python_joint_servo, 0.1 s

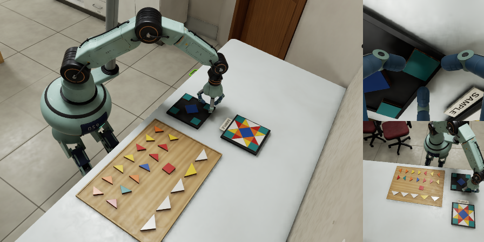R joints -49 41 79 -10 54 41, 368 443 30, 0 -1 -100, 97 23 0, 49, tips 0 -33 133, 29 16 134, -28 16 134. Torso joints 175. Base. Camera 987 -475 1036, -45 53 -72, 70 71 8
arm.servo_j([-0.850, 0.716, 1.379, -0.182, 0.936, 0.715])
arm.gripper.move(0.049)
arm.move_thumb(0.000, -0.033, 0.133)
arm.move_index(0.029, 0.016, 0.134)
arm.move_middle(-0.028, 0.016, 0.134)
torso.move(0.175)
base.move(0.000, 0.000, 0.000)

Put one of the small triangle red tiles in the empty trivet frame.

arm.servo_j([-0.845, 0.703, 1.394, -0.182, 0.933, 0.684])
arm.gripper.move(0.043)
arm.move_thumb(0.000, -0.028, 0.132)
arm.move_index(0.025, 0.014, 0.133)
arm.move_middle(-0.024, 0.014, 0.133)
